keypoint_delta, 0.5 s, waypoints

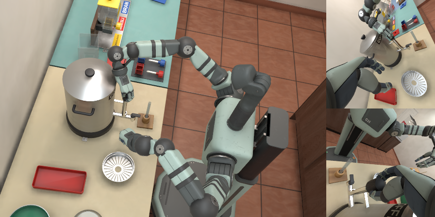R 48 1353 896, 0 100 -1, 50 0 -87, 34, tips 13 16 105, 20 63 106, 5 61 105, -9 36 47. L 67 1272 618, 0 100 0, 55 1 -84, 36, tips 13 -15 105, 20 -63 105, 5 -64 105, -9 -34 56. Base. Camera 1612, 13 84 52, 99 -15 0

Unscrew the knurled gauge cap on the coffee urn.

R501500500506499509496499493t500498500i500501500m501503500r500498507 L500500500502500496497500504t500500500i500500500m500500500r500500499 B500500500
